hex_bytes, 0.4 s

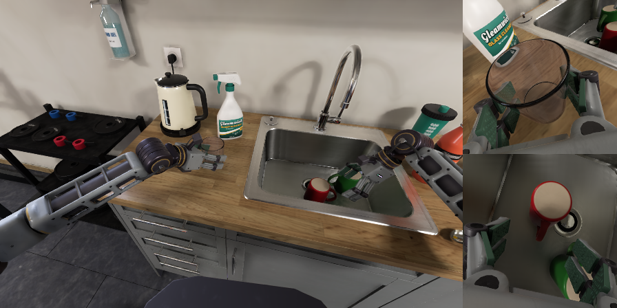R 417 564 471, -41 90 11, 24 0 97, 94. L -67 473 527, 58 55 61, 72 0 -69, 75. Camera 684, 0 66 75, 100 0 0

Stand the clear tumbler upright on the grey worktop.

8048018018008008002877CC801818800800800711
